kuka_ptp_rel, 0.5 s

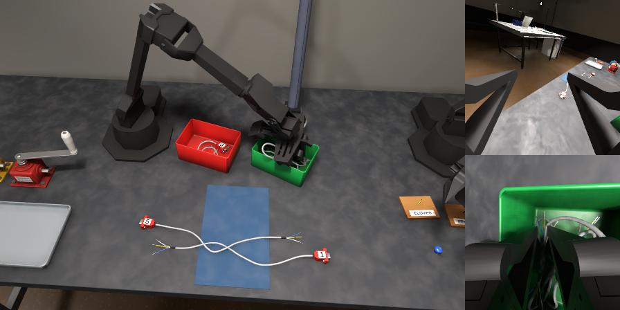R joints 76 23 101 25 37 169, 134 24 834, -15 42 -89, 91 -30 -29, 13. L joints 8 -10 143 121 52 48, 411 284 1003, 63 -77 -13, -75 -64 15, 66. Camera 770 -136 1561, -65 -4 -76, -6 100 1

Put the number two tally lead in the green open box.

R: PTP_REL {A1 -0.09, A2 -0.47, A3 0.04, A4 -1.15, A5 1.52, A6 0.02}
R: GRIP(18.7)
